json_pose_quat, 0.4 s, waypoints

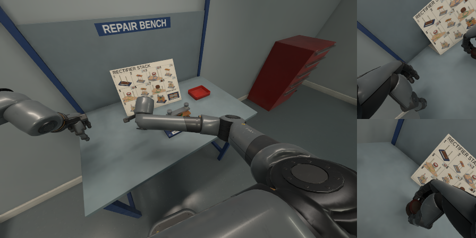R 625 16 75, 0 1 -100, 98 20 0, 36, tips 16 20 123, 26 71 125, 6 72 125, -13 41 59. L 558 247 172, 1 -1 -100, -99 -13 -1, 53, tips 17 -11 123, 27 -81 125, 6 -81 124, -13 -40 66. Base. Head -20 47. Camera 125 -27 593, 64 -23 -73, -34 -94 0
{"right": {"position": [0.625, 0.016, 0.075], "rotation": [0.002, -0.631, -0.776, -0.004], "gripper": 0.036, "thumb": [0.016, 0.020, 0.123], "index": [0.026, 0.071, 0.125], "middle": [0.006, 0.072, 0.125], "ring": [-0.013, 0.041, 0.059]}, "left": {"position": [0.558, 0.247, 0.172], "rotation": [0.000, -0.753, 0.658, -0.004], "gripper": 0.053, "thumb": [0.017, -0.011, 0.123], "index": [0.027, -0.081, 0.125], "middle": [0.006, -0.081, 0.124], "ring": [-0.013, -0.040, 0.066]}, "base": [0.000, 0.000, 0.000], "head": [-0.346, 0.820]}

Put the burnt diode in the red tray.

{"right": {"position": [0.625, 0.017, 0.163], "rotation": [0.002, -0.630, -0.776, -0.003], "gripper": 0.021, "thumb": [0.021, 0.051, 0.114], "index": [0.025, 0.055, 0.121], "middle": [0.006, 0.056, 0.119], "ring": [-0.013, 0.041, 0.057]}, "left": {"thumb": [0.017, -0.011, 0.124], "index": [0.027, -0.082, 0.125], "middle": [0.006, -0.082, 0.124]}, "head": [-0.343, 0.820]}
